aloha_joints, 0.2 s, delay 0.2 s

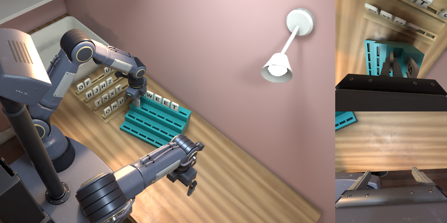R joints 4 -15 -8 126 -24 67 -3, 261 -321 281, 0 0 -100, 0 -100 0, 110. L joints -28 48 -24 93 -3 45 117, 499 115 130, 0 0 -100, 97 23 0, 7. Torso joints 529. Base. Camera -168 -573 1342, 48 36 -80, 66 -75 6
[-0.496, 0.838, -0.419, 1.630, -0.051, 0.785, 2.039, 0.06, 0.075, -0.260, -0.132, 2.195, -0.411, 1.164, -0.046, 1.00, 0.529, 0.000, 0.000, 0.000]

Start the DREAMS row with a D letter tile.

[-0.491, 0.855, -0.419, 1.629, -0.045, 0.771, 2.043, 0.19, 0.075, -0.260, -0.132, 2.195, -0.411, 1.164, -0.046, 1.00, 0.529, 0.000, 0.000, 0.000]
